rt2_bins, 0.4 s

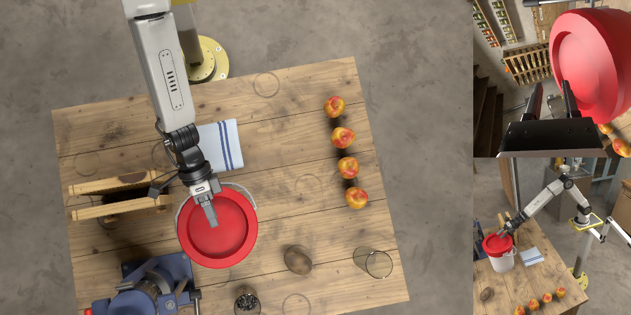R 769 26 283, 91 14 -38, -38 -6 -92, 31. Camera 729 85 1043, -10 2 -99, 18 98 0

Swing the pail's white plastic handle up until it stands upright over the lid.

0 64 120 120 127 101 125 139
